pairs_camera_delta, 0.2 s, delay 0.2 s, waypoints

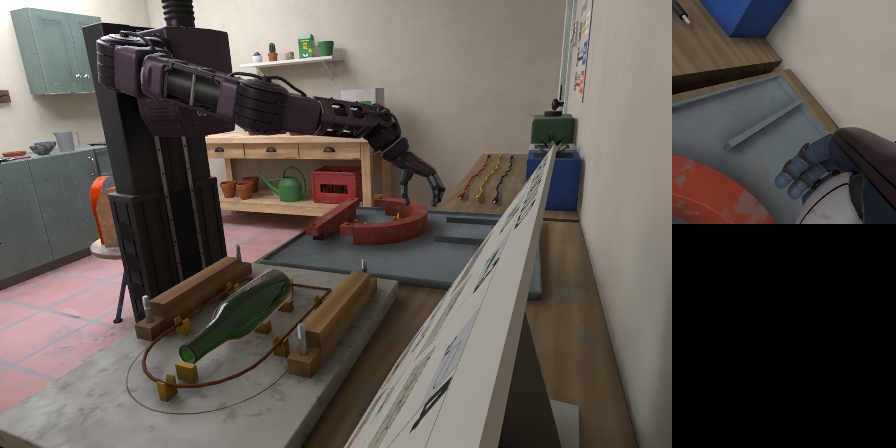R 189 -52 974, 6 96 29, 98 0 -19, 45, tips 13 11 104, 18 68 105, 3 68 105, -10 68 102, -23 69 92. Base. Camera 321, -6 -95 -29

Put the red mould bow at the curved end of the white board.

position x=+0 y=+16 z=+2 rotation rx=-0.1 ry=+0.0 rz=-0.3 grip=+1 thumb thumb_x=+0 thumb_y=-1 thumb_z=+1 index index_x=+0 index_y=+1 index_z=+0 middle middle_x=+0 middle_y=+0 middle_z=+0 ring ring_x=+0 ring_y=+0 ring_z=-1 | base forward=+0 left=+0 turn_left=+0.0
